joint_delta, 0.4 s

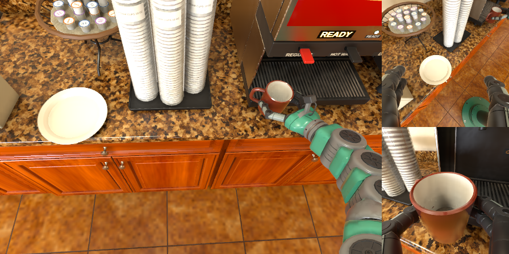R joints -23 14 29 14 37 18 -10, 860 -135 132, 61 71 -36, 76 -65 0, 70, tips 0 -44 146, 12 43 146, -12 42 146. L joints 34 -3 18 21 1 27 33, 417 446 376, 65 -24 -72, -35 -94 -1, 126, tips 0 75 145, 12 -74 147, -12 -74 147. Camera 345 -68 731, 46 18 -87, 42 -91 4

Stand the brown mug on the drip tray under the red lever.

R502488508514502446516485t500529494i500476496m500476496
